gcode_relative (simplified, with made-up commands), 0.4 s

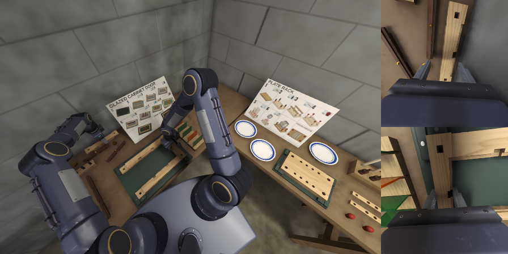R 433 -107 21, 2 0 -100, -30 96 -1, 40. L 691 281 36, 12 4 -99, 93 35 12, 68. Base. Camera 39 -33 768, 52 -27 -81, -46 -89 0

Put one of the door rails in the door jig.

T1 G91 G1 X1.1 Y1.0 Z-6.5 A0.0 B0.5 C0.1 S30.8
